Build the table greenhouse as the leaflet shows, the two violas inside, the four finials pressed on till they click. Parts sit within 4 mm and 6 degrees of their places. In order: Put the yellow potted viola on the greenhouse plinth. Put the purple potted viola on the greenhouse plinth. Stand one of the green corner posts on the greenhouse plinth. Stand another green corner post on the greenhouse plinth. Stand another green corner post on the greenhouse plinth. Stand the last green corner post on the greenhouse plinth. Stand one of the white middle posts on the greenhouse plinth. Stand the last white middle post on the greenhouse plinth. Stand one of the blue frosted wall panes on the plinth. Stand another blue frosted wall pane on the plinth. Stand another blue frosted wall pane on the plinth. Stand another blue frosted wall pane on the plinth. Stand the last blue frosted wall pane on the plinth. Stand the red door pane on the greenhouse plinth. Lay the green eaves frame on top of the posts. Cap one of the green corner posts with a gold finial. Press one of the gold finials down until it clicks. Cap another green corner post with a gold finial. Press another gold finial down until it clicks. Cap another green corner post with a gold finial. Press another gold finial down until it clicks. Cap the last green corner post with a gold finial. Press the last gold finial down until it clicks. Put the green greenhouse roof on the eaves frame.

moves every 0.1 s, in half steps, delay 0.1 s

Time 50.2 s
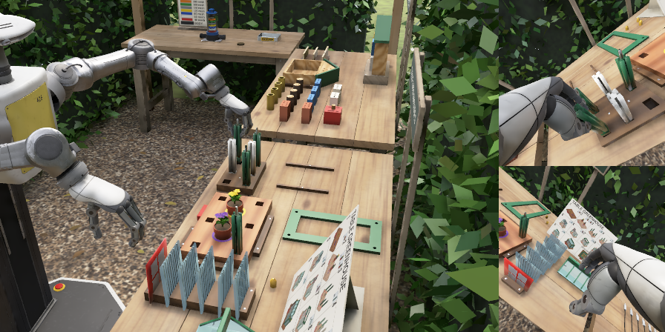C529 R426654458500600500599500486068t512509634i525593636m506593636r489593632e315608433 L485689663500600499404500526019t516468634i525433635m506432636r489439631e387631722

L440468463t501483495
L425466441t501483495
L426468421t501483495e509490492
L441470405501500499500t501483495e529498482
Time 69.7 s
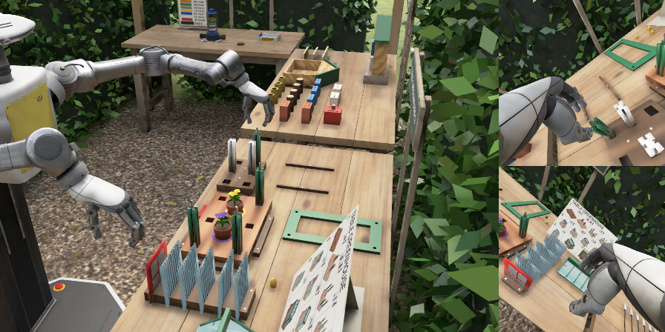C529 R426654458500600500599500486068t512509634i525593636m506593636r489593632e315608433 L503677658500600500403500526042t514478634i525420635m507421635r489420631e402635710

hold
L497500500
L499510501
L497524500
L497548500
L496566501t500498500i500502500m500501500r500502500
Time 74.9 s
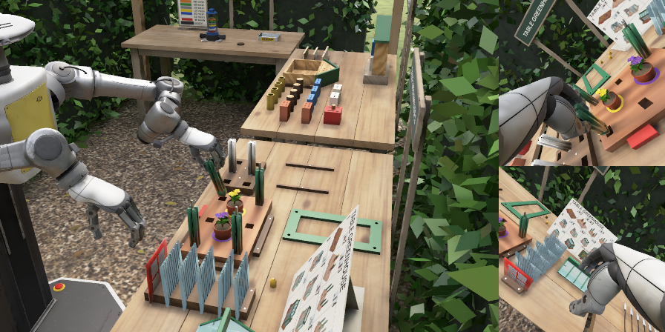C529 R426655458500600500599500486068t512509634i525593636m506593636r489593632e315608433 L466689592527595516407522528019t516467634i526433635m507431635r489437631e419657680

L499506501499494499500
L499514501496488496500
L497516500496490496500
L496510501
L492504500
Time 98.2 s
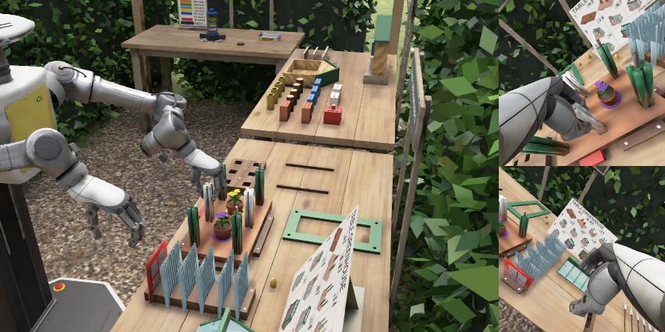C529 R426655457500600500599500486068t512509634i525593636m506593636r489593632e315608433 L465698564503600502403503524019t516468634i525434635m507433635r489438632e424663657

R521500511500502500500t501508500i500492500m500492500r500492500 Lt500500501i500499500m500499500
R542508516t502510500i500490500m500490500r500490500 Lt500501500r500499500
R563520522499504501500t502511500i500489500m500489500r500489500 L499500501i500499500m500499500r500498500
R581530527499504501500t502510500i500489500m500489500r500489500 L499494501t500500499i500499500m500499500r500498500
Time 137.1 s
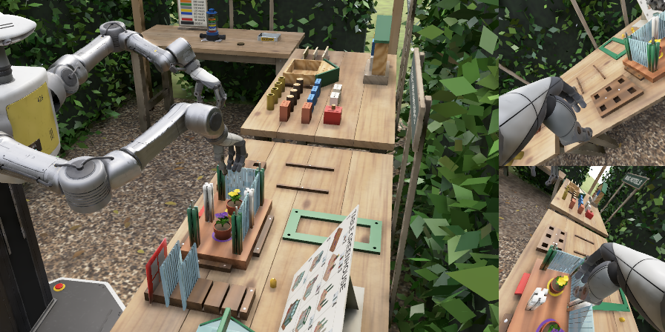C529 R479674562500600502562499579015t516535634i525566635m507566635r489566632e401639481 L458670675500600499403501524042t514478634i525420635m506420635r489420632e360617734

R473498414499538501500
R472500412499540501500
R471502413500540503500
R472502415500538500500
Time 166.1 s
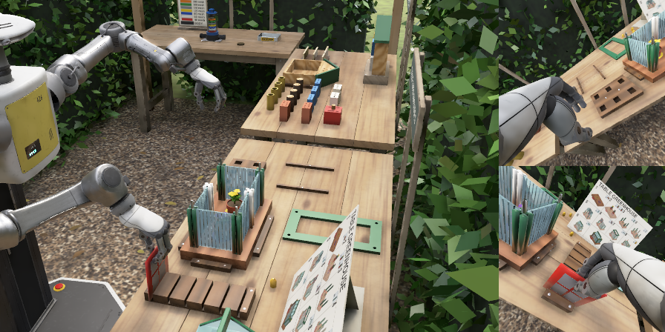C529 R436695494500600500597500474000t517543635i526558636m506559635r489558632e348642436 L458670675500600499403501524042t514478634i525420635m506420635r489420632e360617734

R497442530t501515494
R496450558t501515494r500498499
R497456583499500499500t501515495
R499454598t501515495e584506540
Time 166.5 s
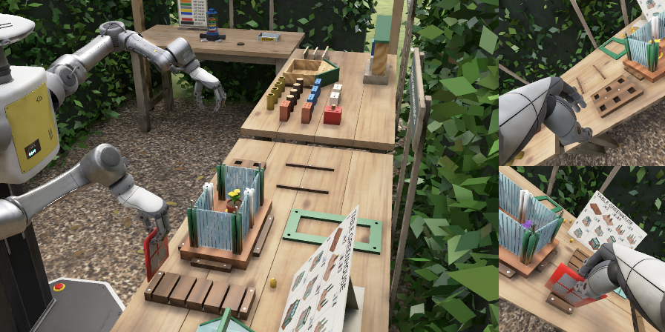C529 R435686502500600500597500474000t517543634i526558636m506558635r489557631e353639437 L458670675501600499403501524042t514478634i525420635m506420635r489420632e360617734

R500454605499500499500t501515495e596498550
R503454605499500499500t501515495
R507456607497500497500t501515495
R513452607499498496500t501515495
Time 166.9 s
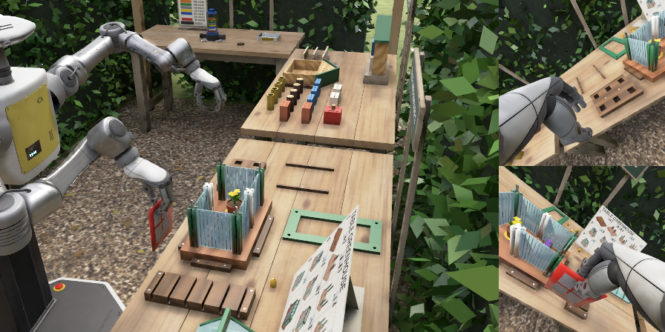C529 R436676526502600499596497473000t517543635i526558636m506558635r489557631e376639451 L458670675500600499403501524042t514478634i525420635m506420635r489420632e360618734

R519456604497498494500t501515495e592482581
R523456600497500494500t501515495e583446584 Le506504500
R532454598497500494500t501515495e573416585
R536456597496500493500t501515495e565408587
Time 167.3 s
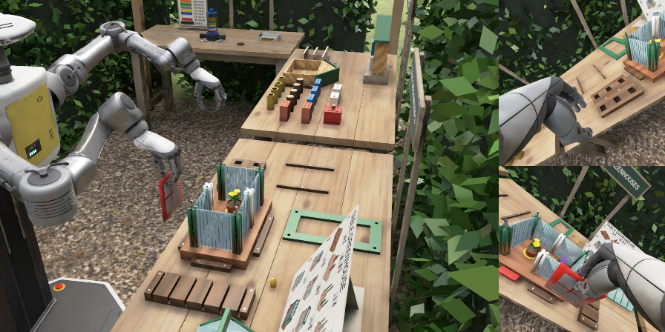C529 R442667547506600497596493474000t517543635i526558636m506558635r489557631e394629469 L458670675500600499403501524042t514478634i525420635m506420635r489420632e360617734

R543456593496500493500t501515495e556420592
R549456590496500490500t501515495e550446595
R555458588496498490500t501515495e545468594
R558462585495498488500t501515495e540480596
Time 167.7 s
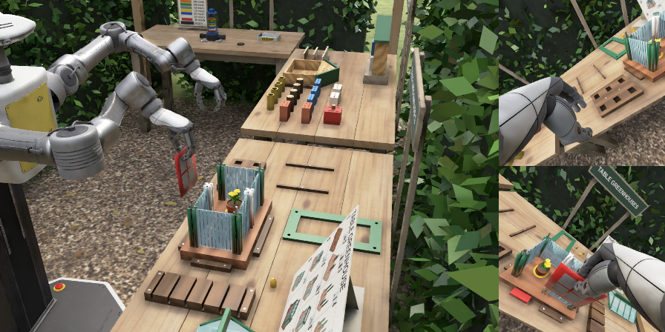C529 R450659564511599493596488474000t517543635i526558636m506558635r489557631e402618483 L458670675500600499403501524042t514478634i525420635m506420635r489420632e360617734

R557468578496500490500t501515495e532482589
R550472568496500490500t501515495
R536482549498498491500t501515495
R521492529499498493500t501515495
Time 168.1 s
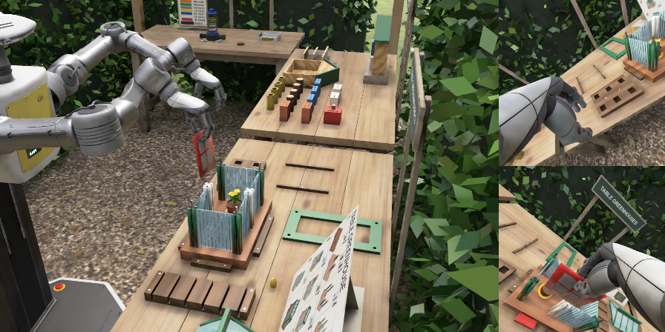C529 R462653581517598489595481475000t517543635i526558636m506558635r489557631e409613504 L458670676500600499403501524042t514478634i525420635m506420635r489420632e360617734

R509498510t501515494m500497499
Rt501515494
Rt501515495
Rt501515495
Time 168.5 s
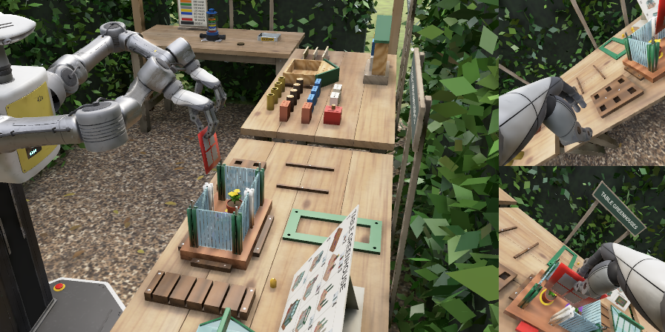C529 R464653583519598490595479476000t517543635i526558636m506558635r489557631e410613506 L458670675500600499403501524042t514478634i525420635m506420635r489420632e360617734

Rt501515495
Rt501515494
Rt501515494
R499496496t501515495
Rt501515495
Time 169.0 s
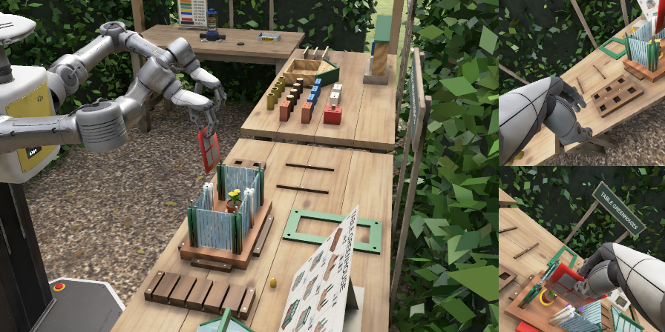C529 R464653583519598490595479476000t517543634i526558636m506558635r489557631e410613506 L458670675500600499403501524042t514478634i525420635m506420635r489420632e360617734

Rt501515495
R496498498t501515495
Rt501515495i498490496
R496502498t501515495
R496508498500498497500t501515495
R496516498499494496500t501515495
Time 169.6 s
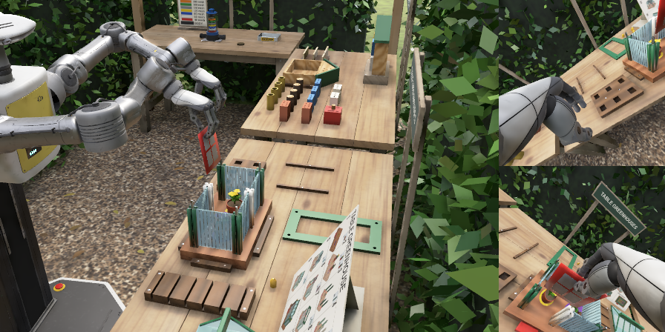C529 R464654582519598490595479476000t517543635i526558636m506558635r489558631e410614506 L458670675500600499403501524042t514478634i525420635m506420635r489420632e360617734

R494522497500492494500t501515495
R494524497t501515495
R496522498t501515495
R497516500500498500500t501515495
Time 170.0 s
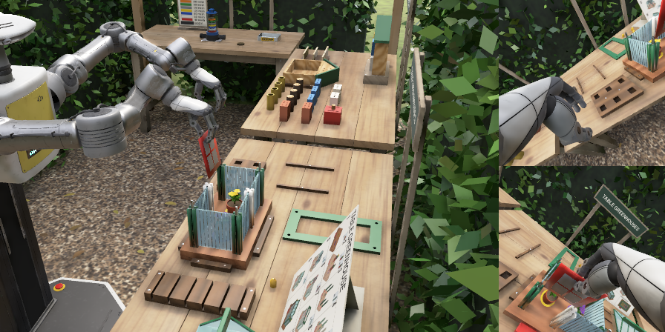C529 R464658582522597490595476480000t517543635i526558636m506558635r489558631e410617504 L458670675500600499403501524042t514478634i525420635m506420635r489420632e360617734

R497512500t501515495
R496508498501500499500t501515495
R497504500504500499500t501515495
R497502497506500497500t501515495
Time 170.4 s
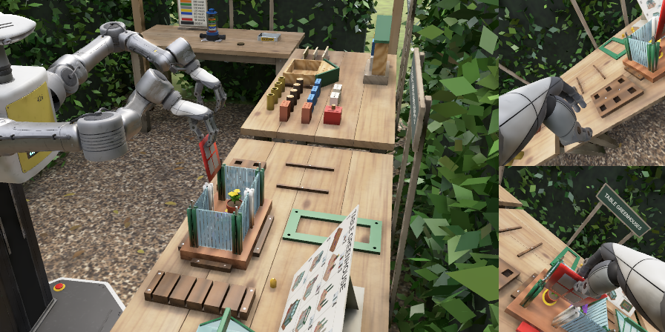C529 R464661583522597491595476480000t517543635i526558636m506558635r489558631e410619504 L458670675500600499403501524042t514478634i525420635m506420635r489420632e360617734

R496502493509500498500t501515495
R492502491507500499500t501515495
R490498492504500502500t501515495
R497498494504500510500t501515495e499494499
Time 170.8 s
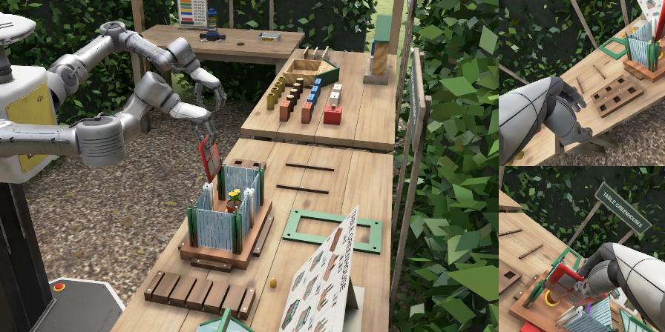C529 R463662582523597495595476479000t517543635i526558636m506558635r489558631e409621501 L458670675500600499403501524042t514478634i525420635m506420635r489420632e360617734

R513500494506500519500t501515495
R526504490507500523500t501515495
R532510488509500525500t501515495
R525510489506500519500t501515495
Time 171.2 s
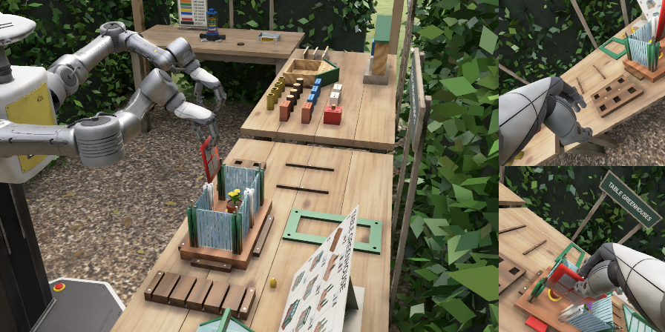C529 R466663581510599499597490478000t517542635i526558636m506558635r489557631e409620500 L458670675500600499403501524042t514478634i525420635m506420635r489420632e360617734

Rt501515495
R500498497t501515495
Rt501515495
R496498498500500500500t501515495
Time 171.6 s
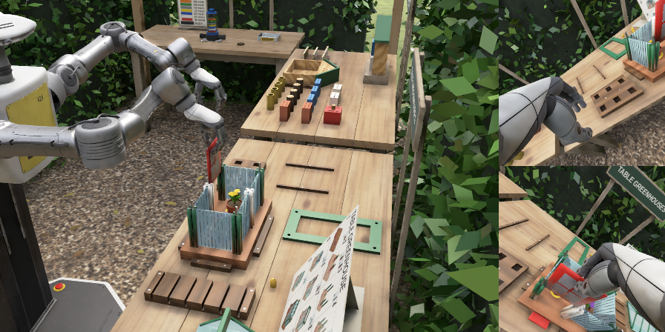C529 R468664580504600501598496478000t517542635i526558636m506558635r489558631e409621500 L458670675500600499403501524042t514478634i525420635m506420635r489420632e360617734

Rt501515495
Rt501515495
R499504499t501515495
R499516499t501515495
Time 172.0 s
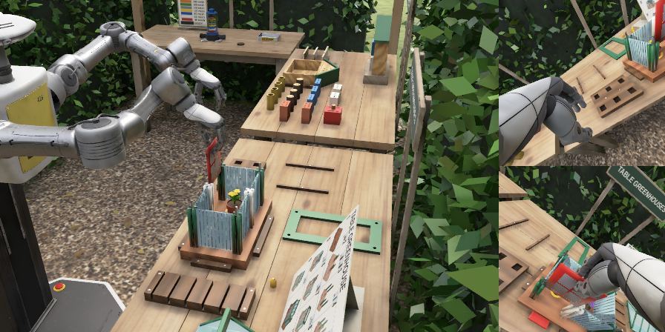C529 R468664580504600501598497478000t517542635i526558636m506558635r489558631e409621500 L458670675500600499403501524042t514478634i525420635m506420635r489420632e360617734

R500538497500502503500t501515495
R500562497t501515495e504534507
R500582497t501515495e504546502
R499594499t501515495e501554504 Le507508499
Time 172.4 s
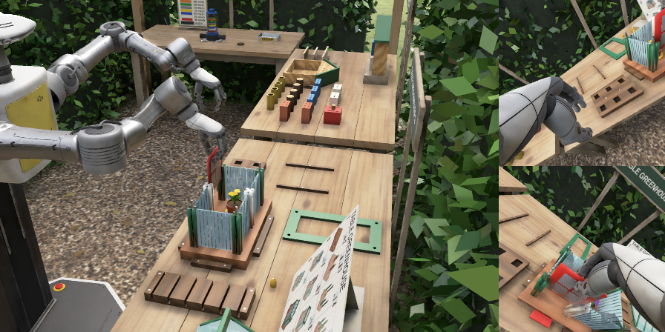C529 R469674580502600501597498477000t517543635i526558636m506558635r489558631e409625501 L458670675500600499403501524042t514478634i525420635m506420635r489420632e360617734

R497588497t501515495
R496566498t501515495
R496544498t501515495
R497528500t501515495
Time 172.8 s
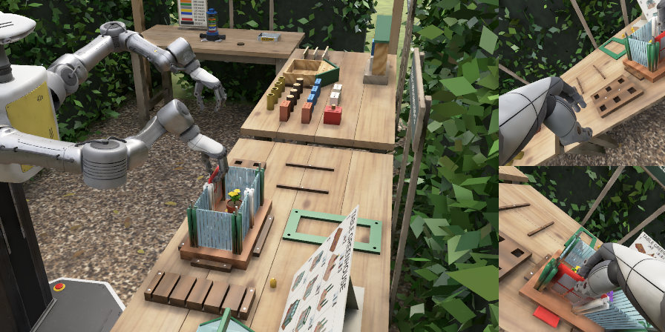C529 R469691580502600501597498477000t517542635i526558636m506558635r489558631e409637501 L458670675500600499403501524042t514478634i525420635m506420635r489420632e360617734

R499516499t501515495
Rt501515495
Rt501515495
Rt501515495
Rt501515495
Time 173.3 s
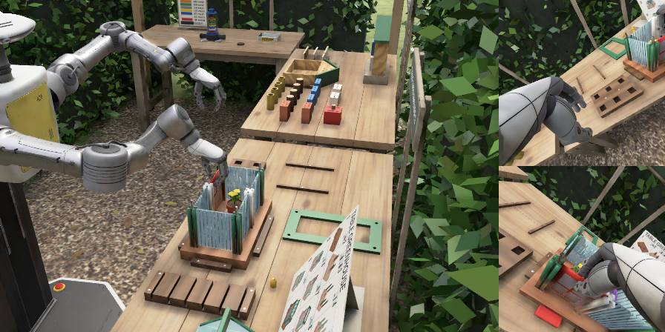C529 R469693580503600501597498477000t517542635i526558636m506558635r489557631e409638501 L458670675500600499403501524042t514478634i525420635m506420635r489420632e360617734

Rt500508497i499495498m500499499r500499499
Rt500501500i500500501m500500501r500500501
Rt500499500i500501500m500501500r500501500
Rm500501500r500501500
R497496497t500499499i500501499m500501499r500501499
R496492498t500499500i500502500m500502500r500502500
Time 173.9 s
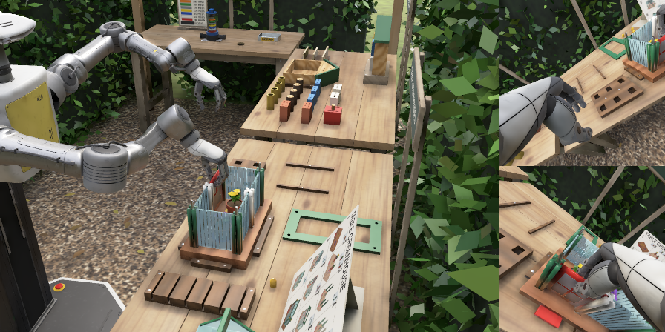C529 R469693580502600501597498477002t517540635i526559636m506559635r489559631e409638501 L458670675500600499403501524042t514478634i525420635m506420635r489420632e360617734

R496484498t499495500i500506500m500505500r500505500
R497474500t499493500i499508500m500508501r500508500
R497460497t499492499i499508499m500509500r500509500
R496448496i499505500e503464500
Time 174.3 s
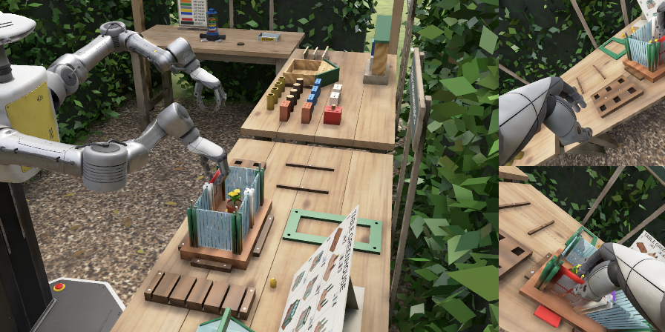C529 R469690580502600501597498477012t516536635i526564636m506564635r489563631e409637501 L458670675500600499403501524042t514478634i525420635m506420635r489420632e360617734

R490446477t500498500m500502500
R480454448500498500500r500502500
R470464419
R463468399
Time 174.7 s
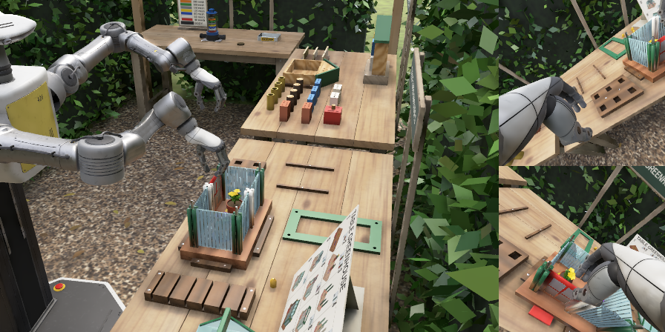C529 R467681575503600501598498478022t515531634i525570636m506570635r489570631e408630496 L458670676500600499403501524042t514478634i525420635m506420635r489420632e360617734

R459468392500498503500e451478401
R458470390e444476402
R458470390e437476406
R456472389499498501500e431478411
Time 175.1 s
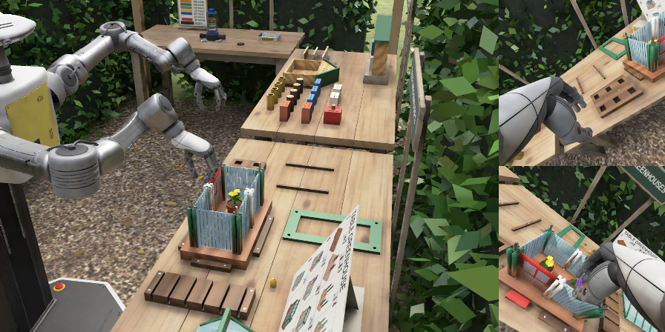C529 R460675555502600501598498479021t515532635i525570636m506569635r489571631e399626476 L458670675500600499403501524042t514478634i525420635m506420635r489420632e360617734

R456474389e423480411
R458470387e415476415
R458472387500498503500e409478420
R459472389e405476427
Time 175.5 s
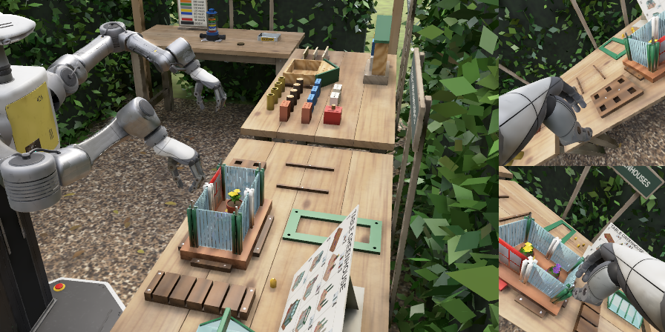C529 R452669532502600501598498480021t515532635i525570636m506569635r489571631e383622457 L458670675500600499403501524042t514478634i525420635m506420635r489420632e360617734

R459472389e400474434
R458474390499498501500e398472444
R456474389e394472451
R458474390e393472459
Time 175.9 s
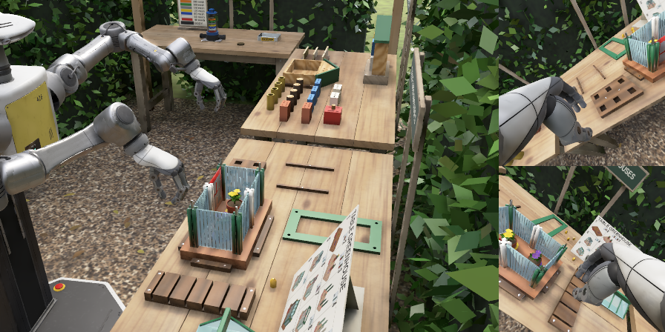C529 R444664510501600501598499482021t515532635i525570636m506569635r489571631e362616443 L458670675500600499403501524042t514478634i525420635m506420635r489420632e360617734

R459474389e393470467
R458474390499498501500
R458476390
R458476390
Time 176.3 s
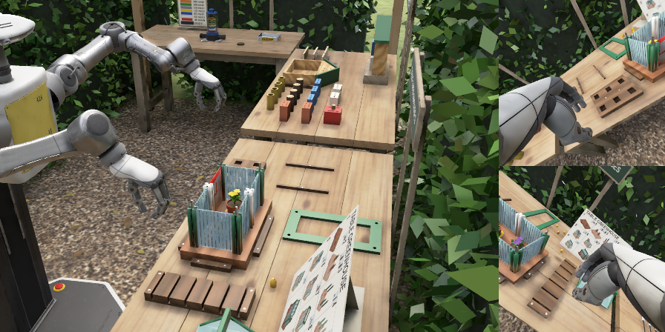C529 R436659487501600500599500483021t515532635i525570636m506569635r489571631e339610435 L458670675500600499403501524042t514478634i525420635m506420635r489420632e360617734

R460478393500498500500
R461482400
R469488418
R479494444499500501500
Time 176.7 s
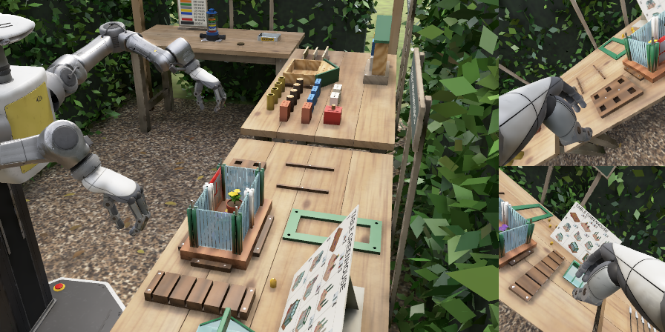C529 R428654463500600500599500484021t515532635i525570636m506569635r489571631e317604434 L458670675500600499403501524042t514478634i525420635m506420635r489420632e360618734

R487500471
R495500488
hold
R497498500500500500500
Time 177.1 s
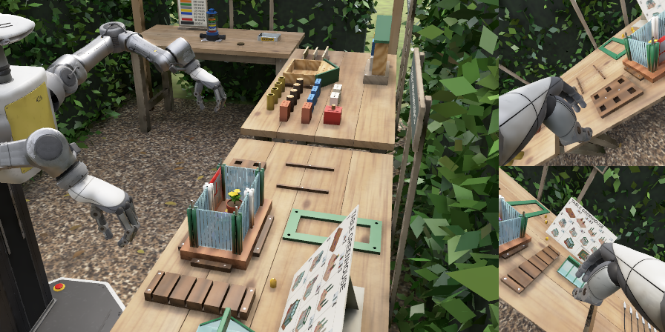C529 R426655457500600500599500485021t515532635i525570636m506569635r489571631e315603434 L458670675500600499403501524042t514478634i525420635m506420635r489420632e361618734

hold
hold
B502500500
R499498501 B508501499
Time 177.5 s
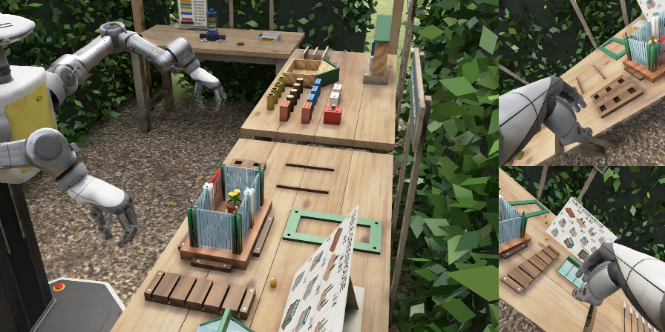C529 R426654457500600500599500484021t515532635i525570636m506569635r489571631e315603434 L458670675501600499403501524042t514478634i525420635m506420635r489420632e361618734

B517503497
B526505495
B535506493
B542507492
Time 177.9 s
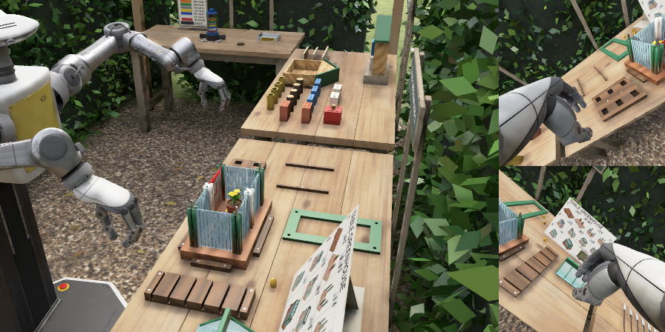C529 R432654456500600500599500484021t515532635i525570636m506569635r489571631e323604434 L467669674501600499403501525042t514478634i525420635m506420635r489420632e373618733

B549508491
B555509490
B559509489
B562510489
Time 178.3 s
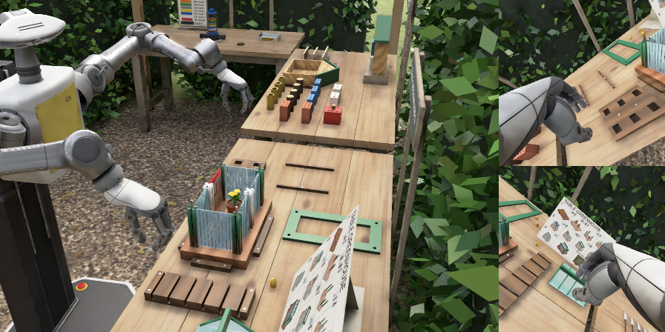C529 R447654453500600500598500481021t515532635i525570636m506569635r489571631e336603434 L486669670501600499404501527042t514478634i525420635m506420635r489420632e391618732

B564510488
B565511488
B563510488
B560510489
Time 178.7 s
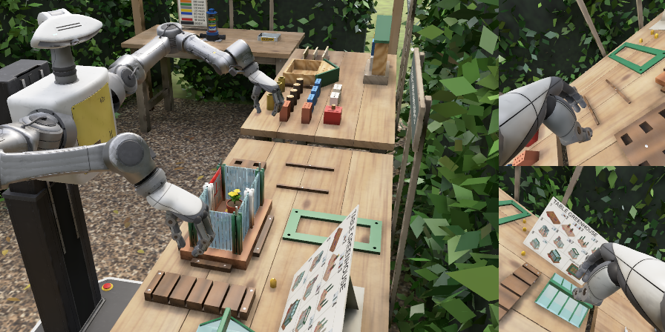C529 R469654449500600500598500478021t515532635i525570636m506569635r489571631e356603433 L516670664500600499405501531042t514478634i525420635m506420635r489420632e422618729

B556509490
B551508491
B545507492
B537506493
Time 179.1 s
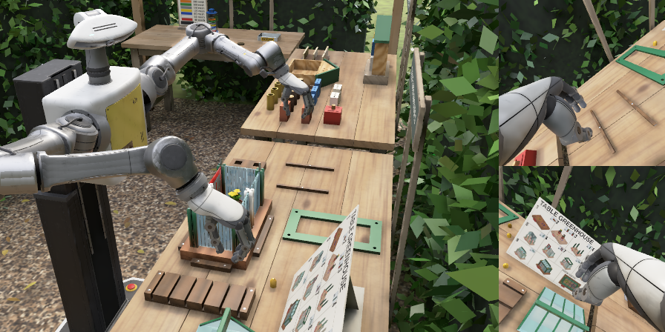C529 R488655444500600500597500475021t515532635i525570636m506569635r489571631e375603432 L541670658500600499406501533042t514478634i525420635m506420635r489420632e449617726

B529505494
B521504496
B512502498
hold
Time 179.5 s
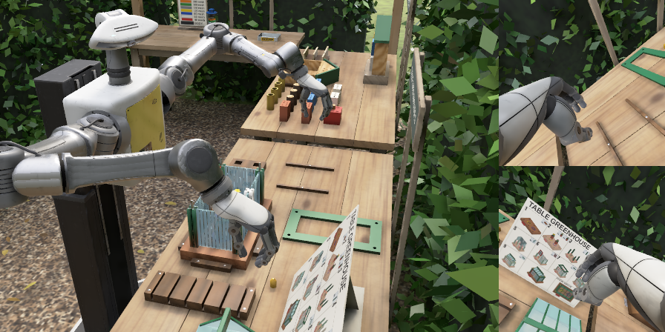C529 R499655441500600500596500473021t515532635i525570636m506569635r489571631e386603431 L556670654500600499406500535042t514478634i525420635m506420635r489420632e465617723

hold
hold
hold
hold
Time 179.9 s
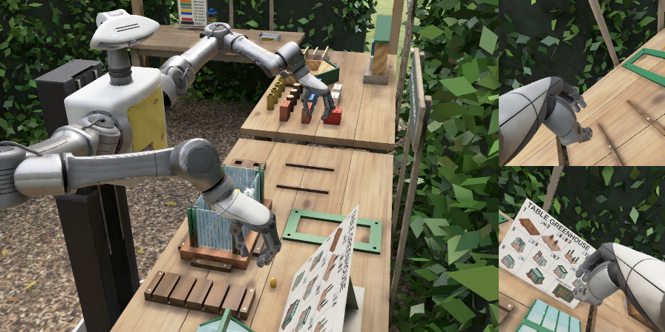C529 R499654441500600500596500473021t515532635i525570636m506569635r489571631e386603431 L556669654501600499406501535042t514478634i525420635m506420635r489420632e465617723

hold
hold
hold
hold
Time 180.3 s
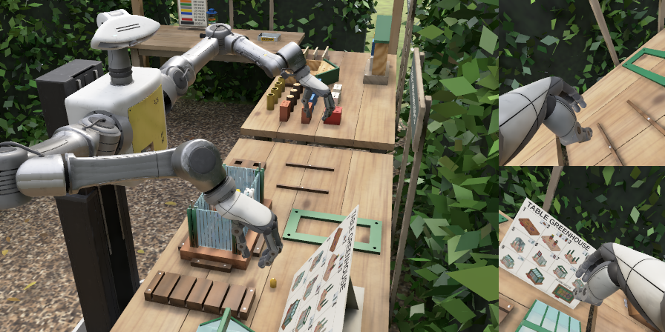C529 R499655441500600500596500473021t515532635i525570636m506569635r489571631e387603430 L556670654500600499406501535042t514478634i525420635m506420635r489420632e466618723

Rt499495501i500506502m500497497r500499500
Rt497483502i498520503m499484484r499487492
Rt495469501i496534501m500480466r499476474
Rt495465498i495534497m501483456r501474453
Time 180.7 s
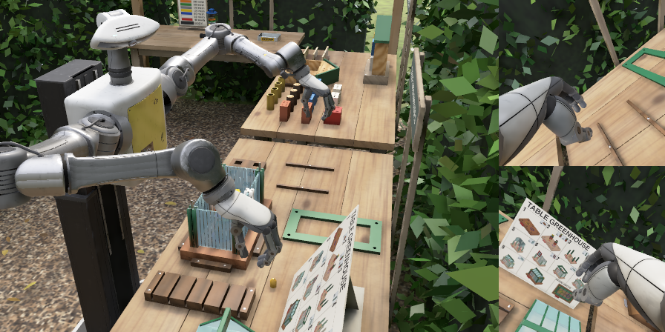C529 R499654441500600500596500473028t514526636i525578638m506563630r488567629e387603430 L556670654500600499406501535042t514478634i525420635m506420635r489420632e466618723

Rt496475496i493522495m501493467r500486455
Rr501497473
Rm500499494r501500489
Rm500501495r501501495
